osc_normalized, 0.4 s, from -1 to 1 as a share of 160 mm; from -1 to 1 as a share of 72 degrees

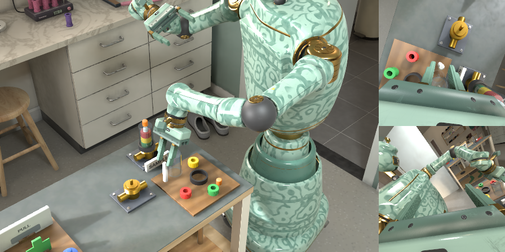R 387 -148 364, -33 94 -7, 87 28 -40, 110. L 562 158 97, 34 17 -93, 44 -90 0, 32. Camera 939 1281 1141, -30 -73 -61, -92 38 -1

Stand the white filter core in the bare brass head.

[0.000, 0.000, 0.000, 0.000, 0.000, 0.000, -1.00, 0.020, 0.005, -0.150, 0.000, 0.000, 0.000, 0.42]
